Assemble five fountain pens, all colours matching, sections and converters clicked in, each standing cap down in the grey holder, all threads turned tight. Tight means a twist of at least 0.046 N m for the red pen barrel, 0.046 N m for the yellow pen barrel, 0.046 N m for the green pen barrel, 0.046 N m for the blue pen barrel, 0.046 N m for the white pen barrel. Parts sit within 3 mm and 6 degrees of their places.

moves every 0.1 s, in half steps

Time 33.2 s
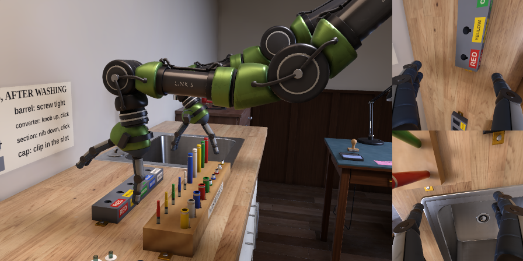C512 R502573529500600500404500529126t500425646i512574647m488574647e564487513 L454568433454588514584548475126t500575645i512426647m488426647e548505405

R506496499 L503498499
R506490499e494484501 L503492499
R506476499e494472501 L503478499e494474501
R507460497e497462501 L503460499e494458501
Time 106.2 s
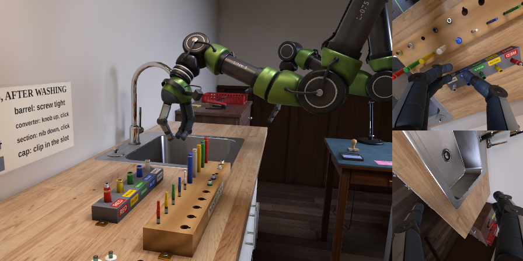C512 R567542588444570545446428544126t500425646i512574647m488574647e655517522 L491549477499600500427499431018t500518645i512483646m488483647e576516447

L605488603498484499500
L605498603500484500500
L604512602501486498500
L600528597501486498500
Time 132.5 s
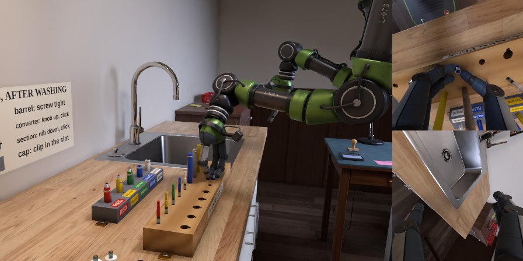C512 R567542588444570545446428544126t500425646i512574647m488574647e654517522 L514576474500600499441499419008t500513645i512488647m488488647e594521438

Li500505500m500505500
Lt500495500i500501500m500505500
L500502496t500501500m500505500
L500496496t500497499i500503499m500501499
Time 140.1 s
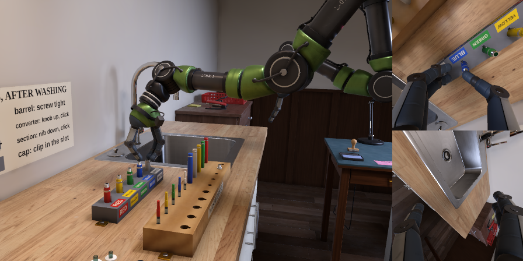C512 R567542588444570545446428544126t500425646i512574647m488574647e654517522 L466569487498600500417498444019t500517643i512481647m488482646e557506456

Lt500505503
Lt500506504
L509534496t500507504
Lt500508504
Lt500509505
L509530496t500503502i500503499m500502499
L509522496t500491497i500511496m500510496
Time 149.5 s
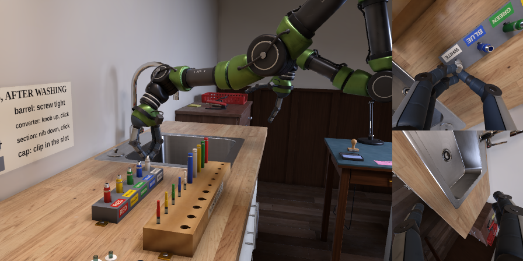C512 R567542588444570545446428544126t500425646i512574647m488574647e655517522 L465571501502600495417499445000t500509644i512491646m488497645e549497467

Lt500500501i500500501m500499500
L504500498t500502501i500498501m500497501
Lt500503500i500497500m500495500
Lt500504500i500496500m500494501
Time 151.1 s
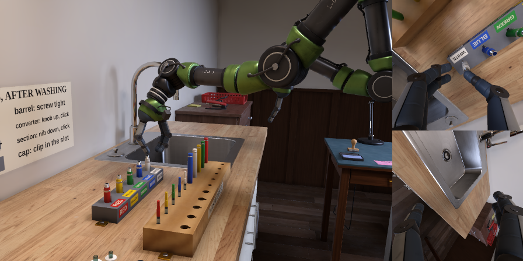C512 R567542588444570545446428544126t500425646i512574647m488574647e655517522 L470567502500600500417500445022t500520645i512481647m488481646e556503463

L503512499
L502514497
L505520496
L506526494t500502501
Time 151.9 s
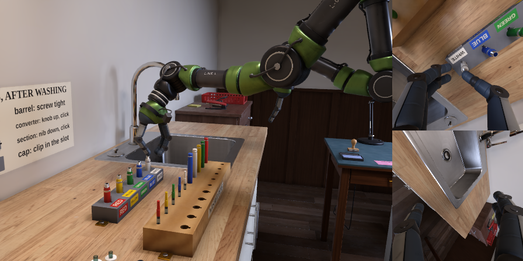C512 R567542588444570545446428544126t500425646i512574647m488574647e654517522 L470569501497600500417498445018t500516643i512481647m488481646e556503463

Lt500508505
Lt500509505
Lt500510505
L509534496
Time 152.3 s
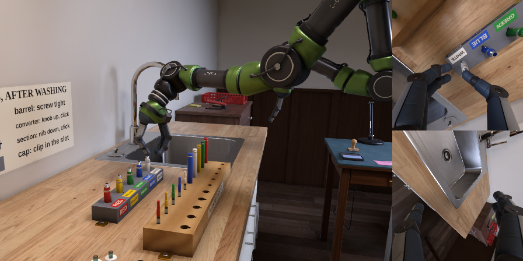C512 R567542588444570545446428544126t500425646i512574647m488574647e654517522 L470569501497600500417497445019t500517644i512481647m488481646e556503463

Lt500503503i500505499m500504500
L508528495t500499502i500505500
L508518495m500504500
L508504495t500499500i500503499m500503499
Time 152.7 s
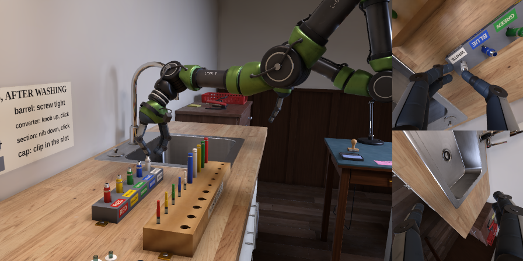C512 R567542588444570545446428544126t500425646i512574647m488574647e654517522 L470569501497600499417497445014t500516644i512485647m488484646e556503463

L509492494t500487495i500512495m500511496
L511486483t500476488i500520491m500520491
L509482466t500476487i500519491m500520491
L513478437501502498500t500510505i500492503m500493503
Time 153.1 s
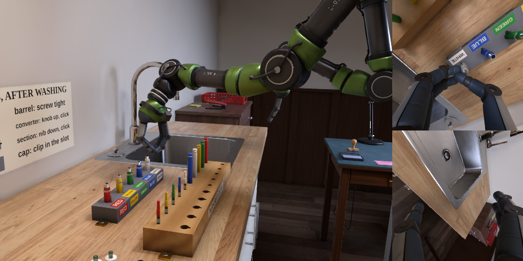C512 R566542589444570545446428544126t500425646i512574647m488574647e654517522 L471567500500600500417500445000t500501638i512497642m488496642e558505461

L515482411501504498500i500489505m500489505
L517484386500506500500
L518484372500506500500
L518484365500508500500
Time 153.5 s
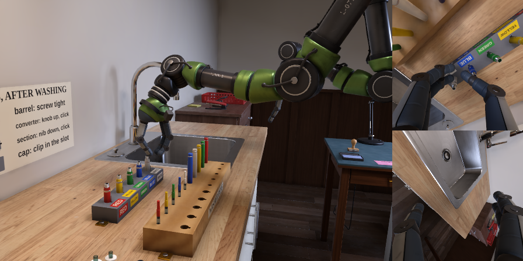C512 R567542588444570545446428544126t500425646i512574647m488574647e655517522 L473564483500600500415500447011t500515645i512486646m488486646e565511452

L519484363500508500500
L519486363500508500500
L520486362500508500500
L520486362498508499500
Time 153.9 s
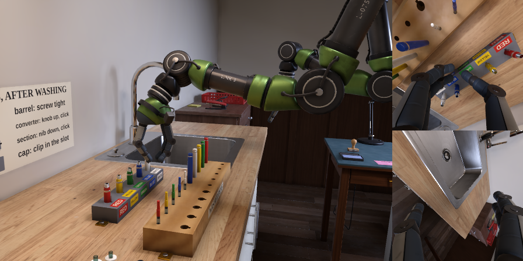C512 R567542588444570545446428544126t500425646i512574647m488574647e655517522 L476562461500600501413501451012t500515645i512486647m488486647e573516442

L520488362497508501500
L519490363497508501500
L521492364499508502500
L521494364500508500500
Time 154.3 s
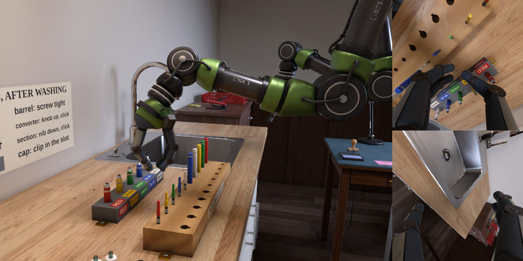C512 R567542588444570545446428544126t500425646i512574647m488574647e654517522 L479560439500600500411500455012t500515645i512486647m488486647e579518435

L521498364500508500500
L520506369
L517512378499506502500
L515522403
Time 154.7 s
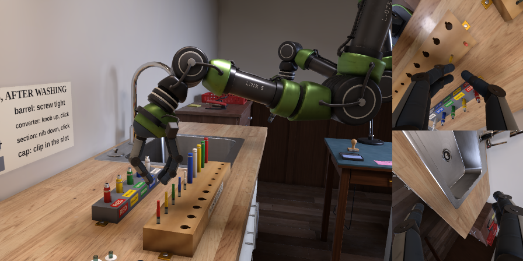C512 R567542588444570545446428544126t500425646i512574647m488574647e654517522 L482561417500600501409500458012t500515645i512486647m488486647e583519431

L513528430
L508536460498502499500
L504538482
L503534495
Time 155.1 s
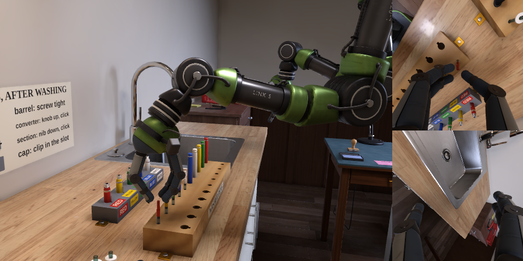C512 R567542588444570545446428544126t500425646i512574647m488574647e654517522 L483566408500600500408500460012t500515645i512486647m488486647e584519429

L503524499
hold
L502504501
hold
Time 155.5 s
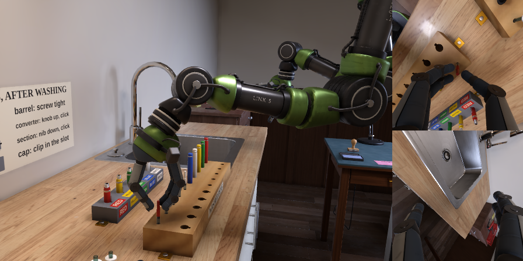C512 R567542588444570545446428544126t500425646i512574647m488574647e654517522 L483570408501600500408500460012t500515645i512486647m488486647e584519429

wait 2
L500500500t500496500i500504500m500504500
Li500505500m500505500
Lt500496500i500505500
Lt500495500i500505500m500505500
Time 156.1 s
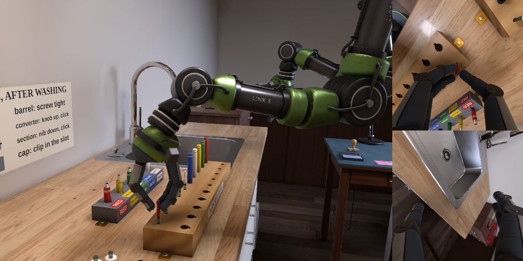C512 R567542588444570545446428544126t500425646i512574647m488574647e654517522 L483570408500600500408500460005t500512645i512490647m488489647e584519429

Li500505500m500505500
L503496499t500495500i500505500m500505500
L503490499t500499500i500501500m500501500
L502484501t500497498i500503498m500502499
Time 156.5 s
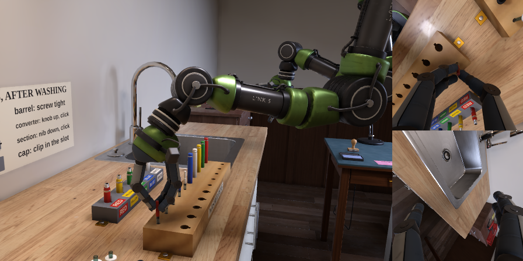C512 R567542588444570545446428544126t500425646i512574647m488574647e654517522 L483570408500600500408500460000t500509646i512492648m488494647e584519429

L502470501t500494497i500506497m500503498
L501460503t500493496i500507496m500505497
L494454510502498501500
L485456521504496500500i500508497
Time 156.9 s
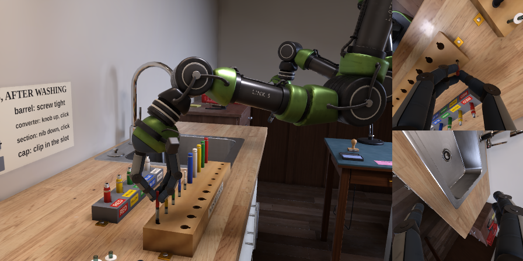C512 R567542588444570545446428544126t500425646i512574647m488574647e654517522 L483564408500600500408500460000t500506644i512493646m488497645e584519429

L465456542509494501500t500495498
L448458562512490500500
L431458577516488501500
L422462588520484503500
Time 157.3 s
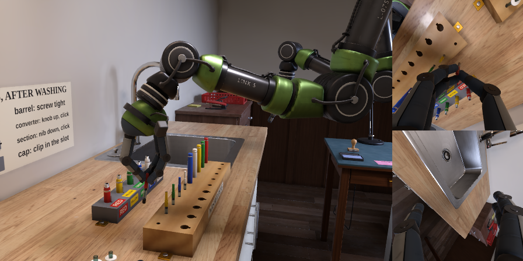C512 R567542588444570545446428544126t500425646i512574647m488574647e654517522 L475558417500600506410502456000t500507644i512493647m488497645e576517430

L421466590520484503500
L425472587518486502500
L436480576515488502500
L450488561511492502500
